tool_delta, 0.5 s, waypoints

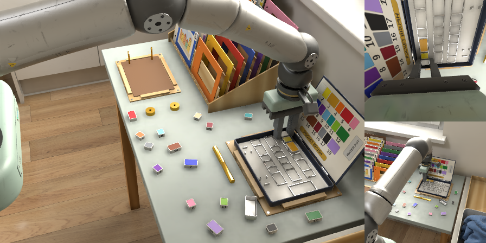R 240 700 738, 2 100 1, -95 2 -31, 22. Base. Camera 726, 0 67 74, 100 0 0

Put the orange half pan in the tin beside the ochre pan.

R497509476500500507500 B500500500
